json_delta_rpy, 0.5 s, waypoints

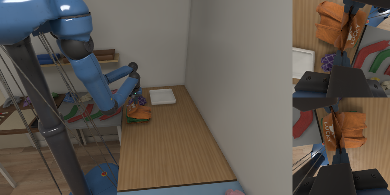R 434 76 198, 5 18 -98, 90 -43 -3, 4. L 485 184 198, -6 -7 -100, -90 43 3, 5. Camera -32 -896 895, 43 74 -53, 85 -52 -5

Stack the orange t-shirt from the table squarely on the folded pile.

{"right": {"position": {"x": 45.5, "y": -26.9, "z": -50.4}, "rotation": {"roll": 3.3, "pitch": 9.7, "yaw": 1.1}, "grip": 0.00}, "left": {"position": {"x": 44.2, "y": -24.4, "z": -50.8}, "rotation": {"roll": 4.3, "pitch": 8.4, "yaw": -0.2}, "grip": 0.08}}
